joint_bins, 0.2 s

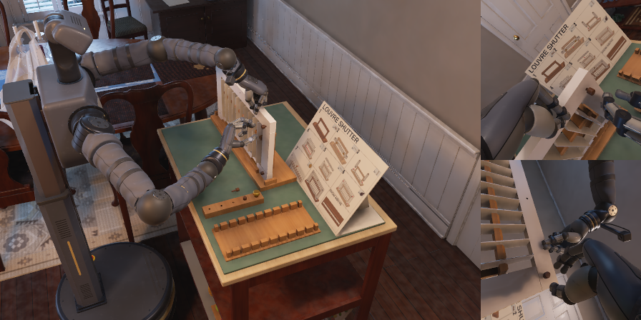R joints 61 73 -88 117 -83 -46 103, 581 -254 276, 100 -2 -5, 5 71 71, 23, tips 15 28 125, 24 66 126, 6 66 126, -10 40 66, -21 39 59. L joints 102 -11 -87 51 74 -69 41, 633 -175 301, 0 0 -100, -91 41 0, 0, tips 9 -43 122, 21 -45 124, 6 -44 69, -10 -41 62, -21 -40 56. Torso joints 733. Base. Camera 47 -1435 1191, 30 72 -63, 92 -39 -1

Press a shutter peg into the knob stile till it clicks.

128 128 128 128 128 128 128 61 128 128 128 128 128 128 128 128 128 128 128 128 128 128 128 132 128 132 129 130 124 126 0 128 128 128 128 128 128 128 128 128 128 128 128 128 128 128 128 128 128 128
